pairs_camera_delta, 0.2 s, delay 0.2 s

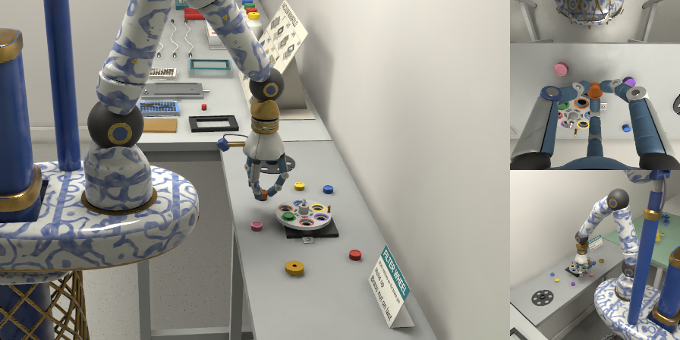R 15 46 1624, -4 90 44, 39 -39 83, 20, tips 0 -17 146, 15 9 146, -17 10 146. Base. Camera 817, 4 -90 -44

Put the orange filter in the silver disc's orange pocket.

position x=+50 y=+3 z=-22 rotation rx=-0.1 ry=+0.0 rz=+0.1 grip=-15 thumb thumb_x=+0 thumb_y=+8 thumb_z=-4 index index_x=-10 index_y=-6 index_z=-6 middle middle_x=+10 middle_y=-6 middle_z=-5 | base forward=+0 left=+0 turn_left=+0.0
